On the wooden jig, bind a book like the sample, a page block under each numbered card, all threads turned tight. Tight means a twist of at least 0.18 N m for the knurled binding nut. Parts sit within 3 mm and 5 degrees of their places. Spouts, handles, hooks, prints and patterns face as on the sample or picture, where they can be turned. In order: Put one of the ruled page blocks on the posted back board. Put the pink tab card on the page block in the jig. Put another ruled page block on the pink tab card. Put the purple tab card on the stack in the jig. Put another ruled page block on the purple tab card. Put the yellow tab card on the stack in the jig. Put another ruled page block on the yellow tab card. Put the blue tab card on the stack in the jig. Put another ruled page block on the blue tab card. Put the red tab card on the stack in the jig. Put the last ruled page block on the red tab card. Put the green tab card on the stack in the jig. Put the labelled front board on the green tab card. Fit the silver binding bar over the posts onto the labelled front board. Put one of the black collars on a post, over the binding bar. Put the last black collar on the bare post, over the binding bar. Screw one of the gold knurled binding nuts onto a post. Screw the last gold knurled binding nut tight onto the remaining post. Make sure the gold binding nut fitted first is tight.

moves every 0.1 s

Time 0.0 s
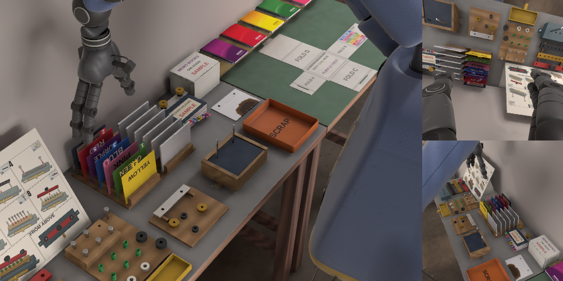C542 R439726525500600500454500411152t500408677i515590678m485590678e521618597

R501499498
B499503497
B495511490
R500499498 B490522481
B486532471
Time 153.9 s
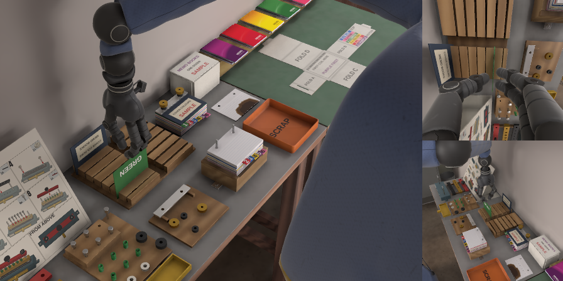C542 R444771543500600500581500442012t500482676i515517678m485516679e542648576

R500507499
R500502499500500500500
hold
hold
hold
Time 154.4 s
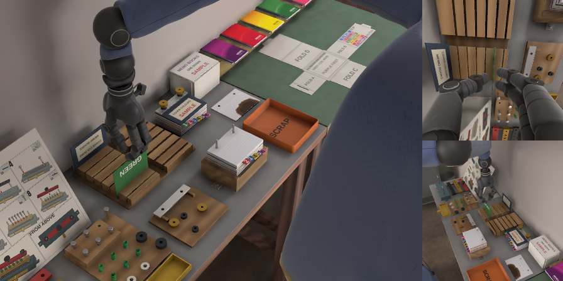C542 R444772543500600500582500442012t500482676i515517678m485516679e541648575

hold
hold
R500503499
R500507498
R500514498
R500519498
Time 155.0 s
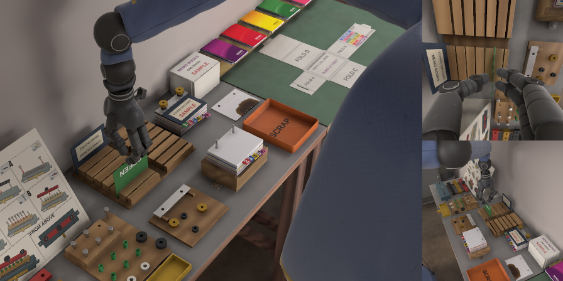C542 R444777543500600500582500442012t500482676i515517678m485516679e540650574

R501522498
R501521498t500504500i500495500m500495500
R502516498t500505500m500494500
R501509498i500495500m500494499
R500503498t500505500i500494500m500494499
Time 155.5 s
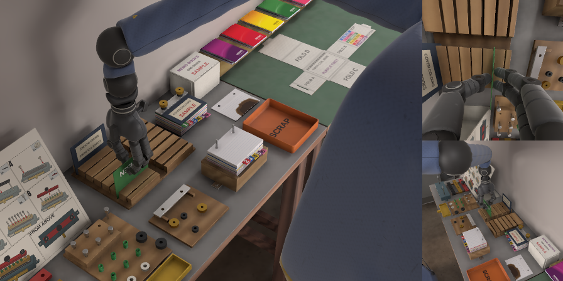C542 R445785543500600500582500442002t500487676i515512678m485511678e540656573

R500501498t500505500i500495500m500495500
Rt500501500i500499500m500499500
Rt500510495i500492496m500492496
Rt500520489i500484492m500484492
Rt500527484i500478489m500478489
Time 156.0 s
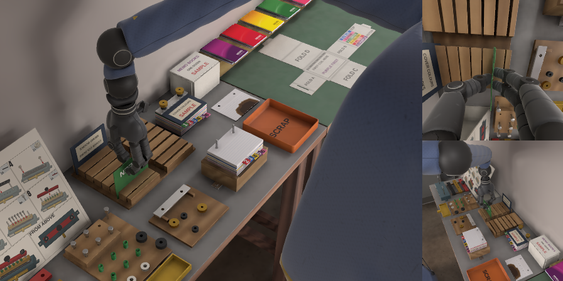C542 R445786543500600500582500442000t500490676i515508678m485508678e540657573

R500497499i500479489m500479489
R500492499t500526485m500478489
R499485499
R499473499
R500461499
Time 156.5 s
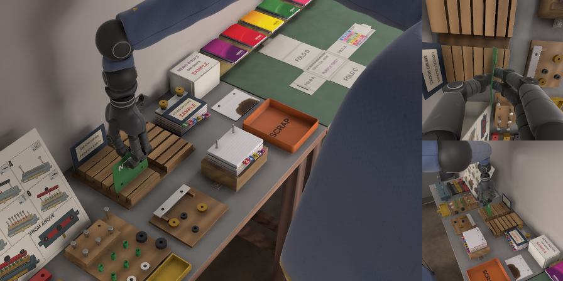C542 R445778543499600500582500442000t500490675i515508677m485508677e540653574

R500450499500501500500e502460503
R501448499499503501500e504451502
R504454500496507503500
R511465502491513505500e538497524
R520481505488518507500e556522535
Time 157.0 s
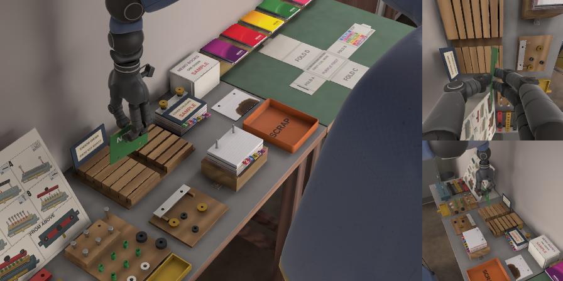C542 R448756543493599493573500432000t500490675i515508677m485508677e549637580

R527492507486522509500e568532537
R530498506485523511500e577535535
R531500505484523511500e581537530
R531500505484523511500
R531501504484524511500
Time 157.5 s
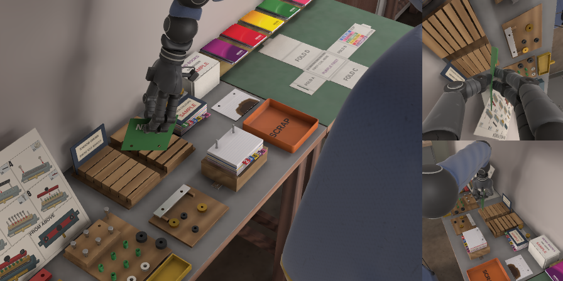C542 R462755547468592475541489409000t500490675i515508677m485508677e587653597

R532502505484525511500
R533502505484525511500
R534502505484525511500
R535502505484526512500e589536492
R536502505483526513500e591533486
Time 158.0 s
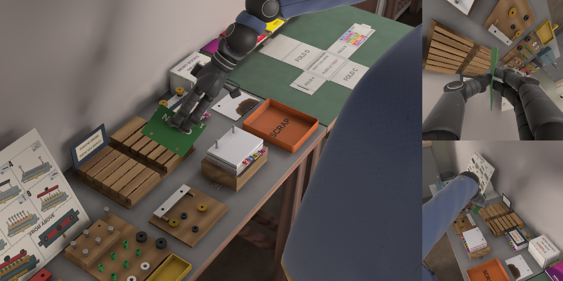C542 R479755550440575473502467406000t500490675i515508677m485508677e631672599

R537502504482527514500
R538502504482529514500
R538502504481530514500
R538502504481530515500
R538503504482529514500e567520466
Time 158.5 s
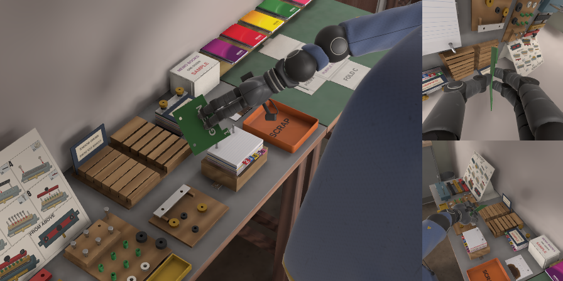C542 R498755554415551490470435430000t500490675i515508677m485508677e672687586

R537503504483529514500e556517467
R534505504483529514500e546518469
R532508503483528514500
R530509502484527513500
R526512501484528513500
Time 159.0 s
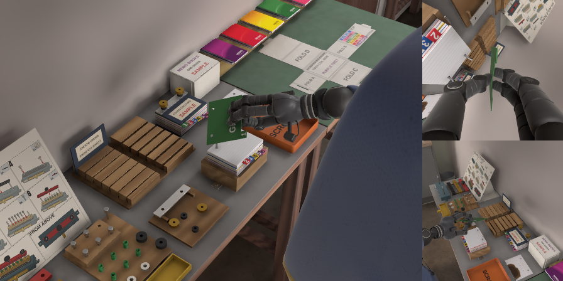C542 R514757558408533521462412471000t500490675i515508677m485508677e694696572

R521514499483529513500
R515517498483529513500
R509519498485527512500e482559474
R503520497488523510500e478555476
R500518497492517507500
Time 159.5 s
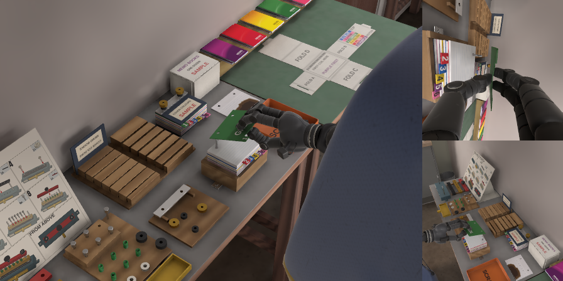C542 R520766559418526551476404511000t500490675i515508677m485508677e690721560

R499514497495510504500
R500509497498505502500
R500505498
hold
R499501498
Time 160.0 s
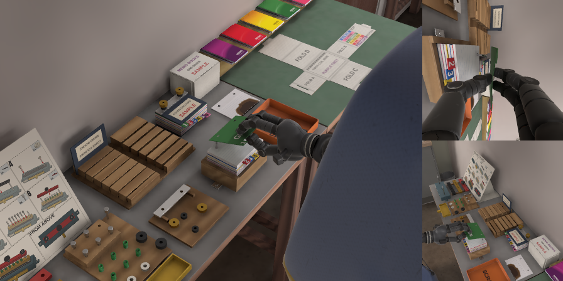C542 R521770558421525556480403516000t500490675i515508677m485508677e686729556

hold
hold
hold
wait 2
R499501499t500525486m500478488
R498502500501501500500
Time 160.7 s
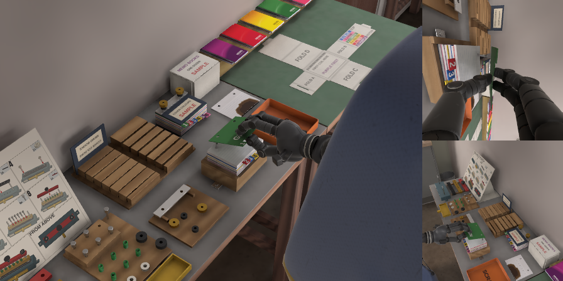C542 R520771558421526556480403515000t500490675i515508677m485508677e686729555

R498504501
R498505500501501500500
R499507499
R499508498
R499507499
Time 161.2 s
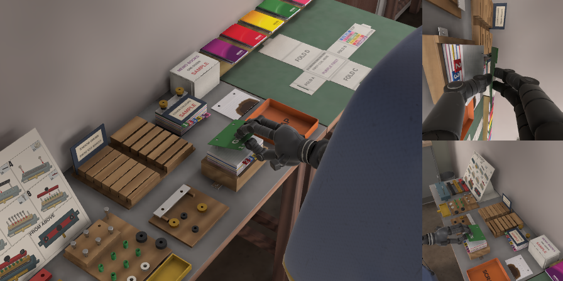C542 R520774559422525557480403515000t500490675i515508677m485508677e685732554

R499506499500500499500
R499504499498500497500
R499502500496500495500
R498500500497500496500
hold
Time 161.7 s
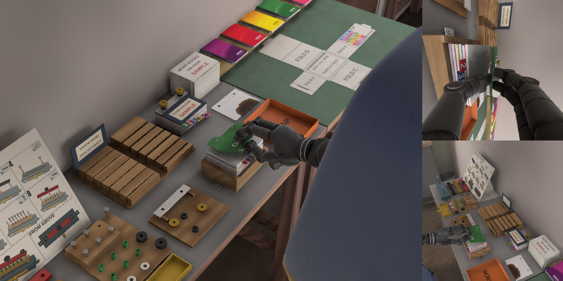C542 R519777559423531556475405518000t500490675i515508677m485508677e684731555

hold
hold
Rt500513494i500490496m500488495
R500499498t500501500i500499500m500499500
Rt500499500i500501500m500501500
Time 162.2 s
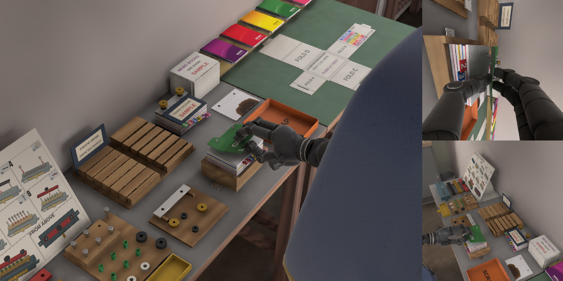C542 R520777559423531556475405518000t500489676i515509678m485509678e684731555

Rt500498500i500502500m500502500
R499499499t500497499i500503499m500503499
Rt500495500i500506500m500506500
Rt500494500i500506500
Rt500497501
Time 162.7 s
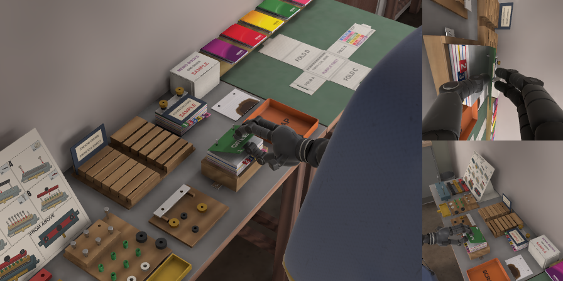C542 R519777559423531556475405518010t500483676i515515678m485515678e684731555

Rm500502500
hold
R501499498
R503500496
R507500493e506496501
R512501489
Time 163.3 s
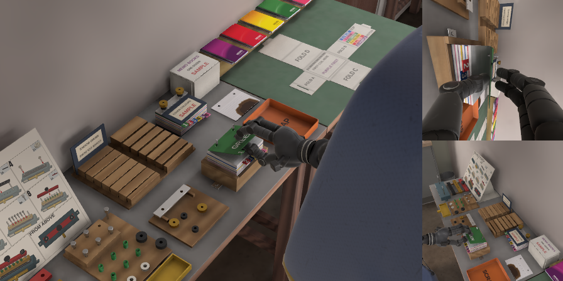C542 R521777558423531556475405518012t500482677i515516678m485516678e685731555

R517501486
R520501485
R518499486502499499500
R514496488503497498500
R508491493507493495500
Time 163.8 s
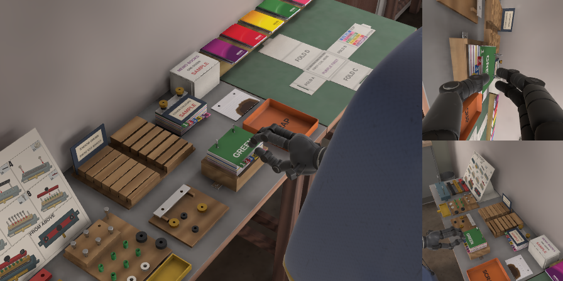C542 R530777552423531555473405516012t500482677i515516678m485516678e692729552

R504484497512488492500
R496478500517482488500e514457524
R487475502522476483500e510448530
R473476504525473481500t500496500i500504500m500504500e503455528
R460483505525473481500e495475520
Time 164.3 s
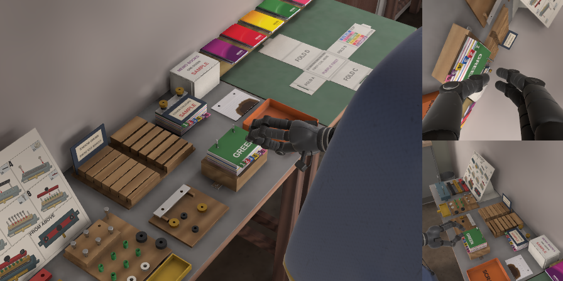C542 R525768552415535539454416473013t500481677i515517678m485517678e696712562

R451488506524474482500e485494514
R447493508523475482500e475508512
R443495508522475483500e462519511
R442497508521477483500e451527511
R443496508521478484500e442529510
